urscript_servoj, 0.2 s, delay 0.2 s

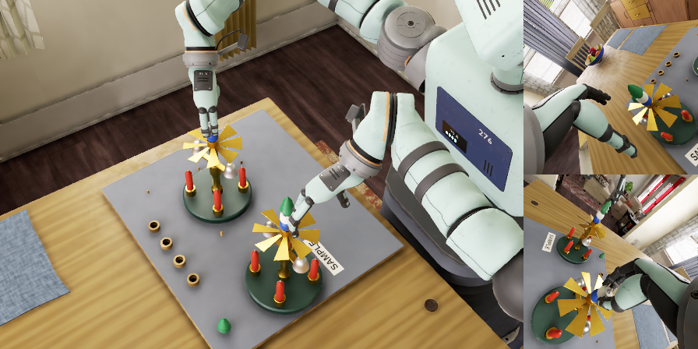R joints 91 96 -69 105 144 -69 -16, 511 -290 229, 0 2 -100, 50 87 2, 18, tips 13 23 105, 20 54 106, 5 54 106. L joints 117 48 -70 118 115 -117 134, 467 16 273, 0 0 -100, -100 0 0, 81, tips 13 10 103, 18 -89 104, 3 -90 105. Torso joints 160. Camera 827 470 1049, -32 -56 -76, -87 49 0
servoj([1.5864, 1.6670, -1.2018, 1.8273, 2.5174, -1.1984, -0.2730]) # right
rq_move(198) # right
set_thumb([0.013, 0.023, 0.105]) # right
set_index([0.020, 0.054, 0.106]) # right
set_middle([0.005, 0.054, 0.106]) # right
servoj([2.0491, 0.8336, -1.2171, 2.0517, 2.0061, -2.0369, 2.3360]) # left
rq_move(0) # left
set_thumb([0.013, 0.010, 0.103]) # left
set_index([0.018, -0.089, 0.104]) # left
set_middle([0.003, -0.090, 0.105]) # left
set_torso([0.160])

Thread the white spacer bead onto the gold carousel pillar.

servoj([1.5870, 1.6680, -1.2014, 1.8284, 2.5181, -1.1993, -0.2722]) # right
rq_move(169) # right
set_thumb([0.013, 0.017, 0.105]) # right
set_index([0.020, 0.060, 0.106]) # right
set_middle([0.005, 0.061, 0.106]) # right
